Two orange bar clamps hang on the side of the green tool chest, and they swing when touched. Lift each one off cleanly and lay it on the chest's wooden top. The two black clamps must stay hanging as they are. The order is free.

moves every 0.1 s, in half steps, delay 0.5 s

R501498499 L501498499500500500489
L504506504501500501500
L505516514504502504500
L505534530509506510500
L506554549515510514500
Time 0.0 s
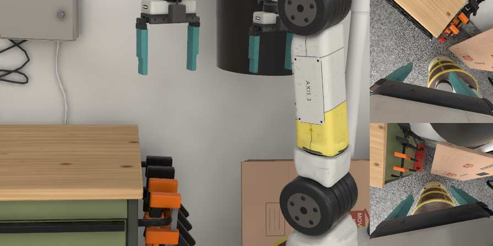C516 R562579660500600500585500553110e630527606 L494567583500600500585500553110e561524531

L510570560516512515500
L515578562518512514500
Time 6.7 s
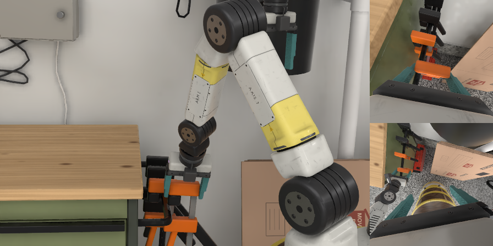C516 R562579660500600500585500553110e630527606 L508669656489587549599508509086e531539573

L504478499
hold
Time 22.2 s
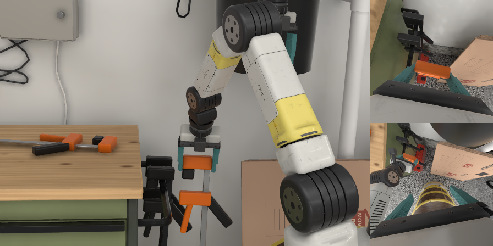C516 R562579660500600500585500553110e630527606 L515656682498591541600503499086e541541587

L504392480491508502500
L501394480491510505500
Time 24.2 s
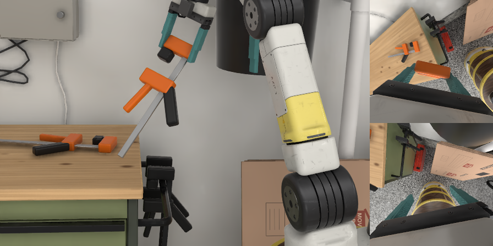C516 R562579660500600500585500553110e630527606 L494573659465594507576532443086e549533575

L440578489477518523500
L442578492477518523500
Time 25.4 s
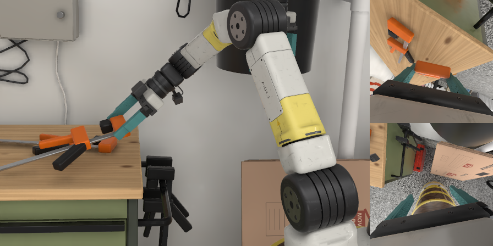C516 R562579660500600500585500553110e630527606 L454626654425566491526516405086e543542590

L499524499492506509500
L501518499494504508500
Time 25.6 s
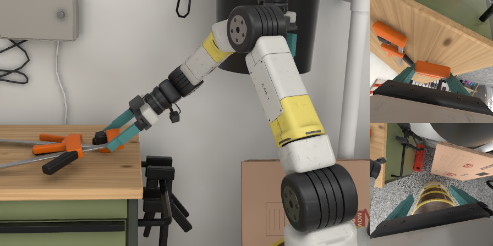C516 R562579660500600500585500553110e630527606 L451634654421560491519510402086e543545596

L500512497495504507500
L501510499495502507500
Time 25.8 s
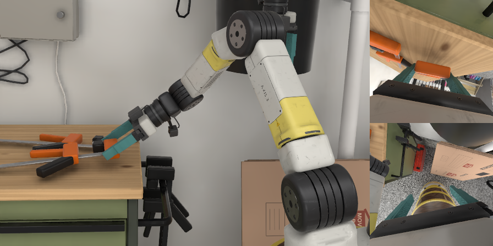C516 R562579660500600500585500553110e630527606 L449639654418556491515506401086e544548599

L501506499
hold
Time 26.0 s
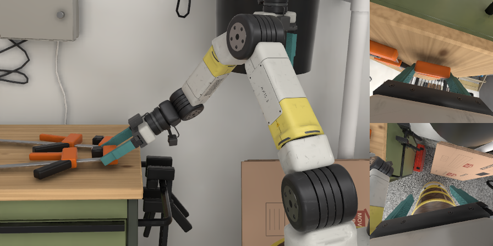C516 R562579660500600500585500553110e630527606 L449642654416553492512503401086e544550602

L501500499500502500500
hold
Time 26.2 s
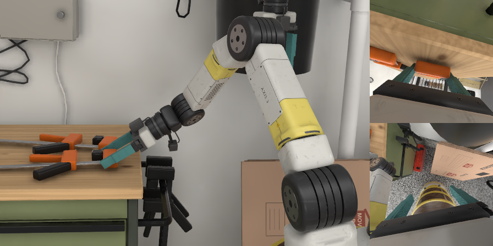C516 R562579660500600500585500553110e630527606 L449644654415551492510501401086e544551604

hold
L501500499500500497513
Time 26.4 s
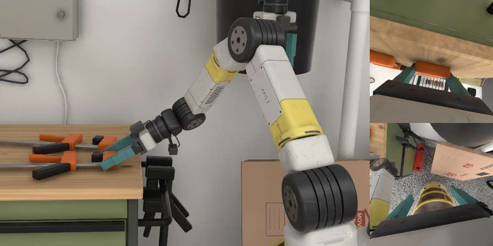C516 R562579660500600500585500553110e630527606 L449645654414550491510500401086e545552605

hold
L501502499500500500500
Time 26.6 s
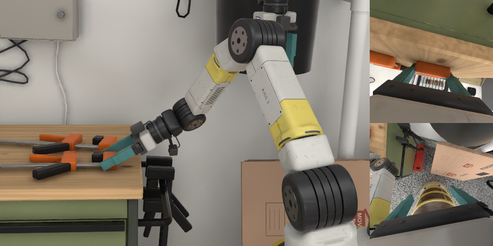C516 R562579660500600500585500553110e630527606 L449645654414549491510500400086e545552605

hold
hold
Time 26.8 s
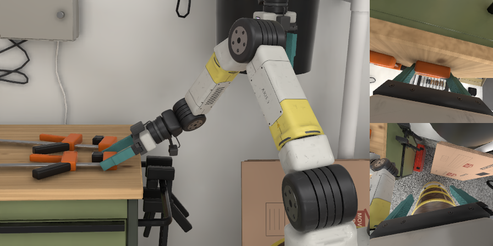C516 R562579660500600500585500553110e630527606 L449645654413549492510500400086e545552605

hold
L503492497500500500511
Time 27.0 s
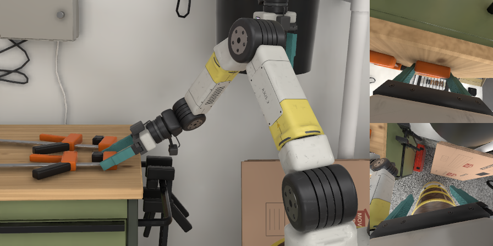C516 R562579660500600500585500553110e630527606 L449644654414550492510500400086e545552605

L510482496
L521468500
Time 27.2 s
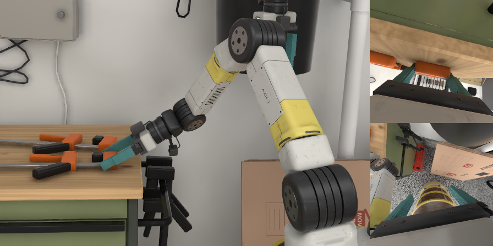C516 R562579660500600500585500553110e630527606 L449645654414550492510500400098e545552605

L531448502
L540434502
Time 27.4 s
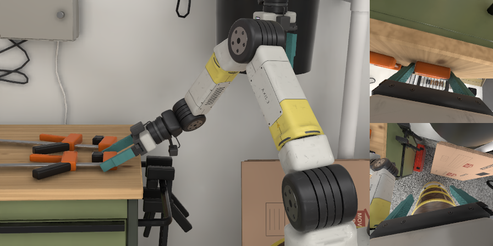C516 R562579660500600500585500553110e630527606 L449645654414550492510500400099e545553605

L547428501
L547428501
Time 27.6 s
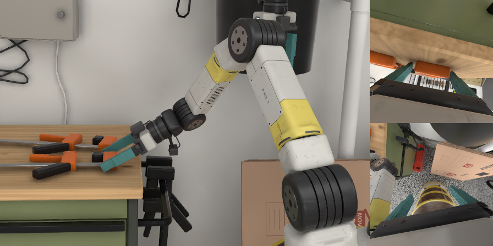C516 R562579660500600500585500553110e630527606 L449643654414550492510500400110e545551604

L542430503
L533442501
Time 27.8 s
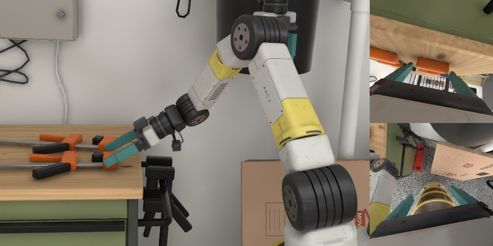C516 R562579660500600500585500553110e630527606 L453638655414550492510500400110e547548601

L524460500
L513480499
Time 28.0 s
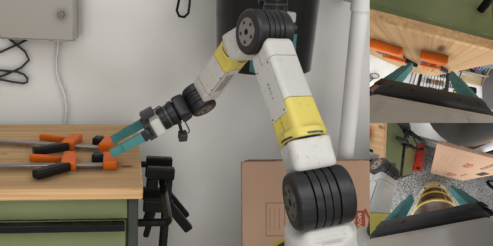C516 R562579660500600500585500553110e630527606 L458630655414550492509500400110e550544597

L504492499
L501498499
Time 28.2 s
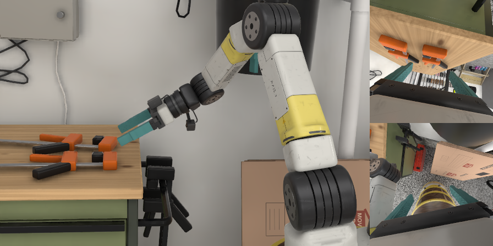C516 R562579660500600500585500553110e630527606 L462623655414550492509500400110e552541593

hold
hold
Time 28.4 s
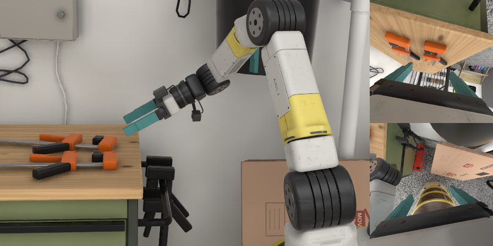C516 R562579660500600500585500553110e630527606 L465618656414550492510500400110e554539591

hold
hold
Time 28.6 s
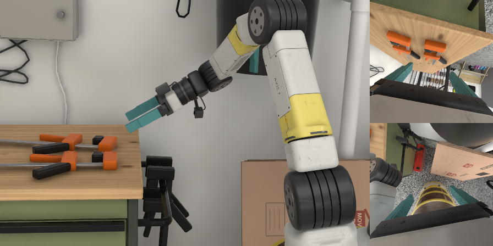C516 R562579660500600500585500553110e630527606 L466617656414550492510500400110e554539591

hold
hold
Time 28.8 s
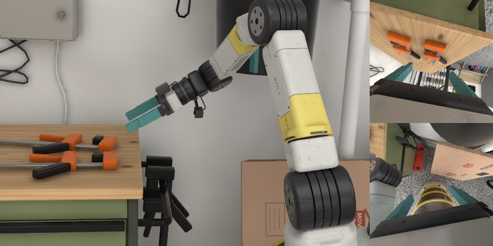C516 R562579660500600500585500553110e630527606 L466617656414550492510500400110e554539591

hold
hold
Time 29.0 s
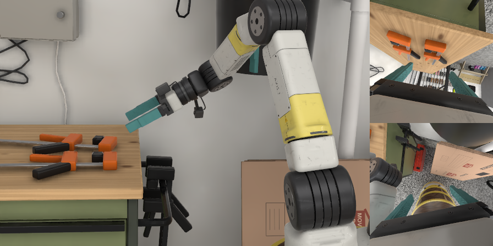C516 R562579660500600500585500553110e630527606 L466617656414550492510500400110e554539591

hold
hold
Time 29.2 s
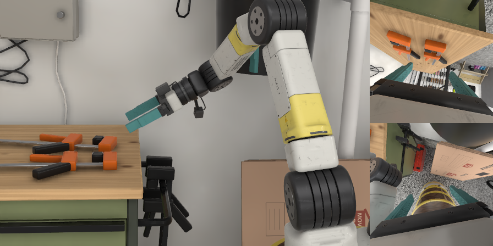C516 R562579660500600500585500553110e630527606 L466617656414550492510500400110e554539591

hold
hold
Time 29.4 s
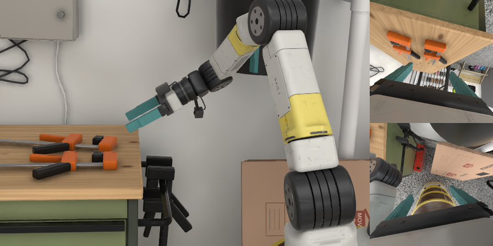C516 R562579660500600500585500553110e630527606 L466617656414550492510500400110e554539591

done
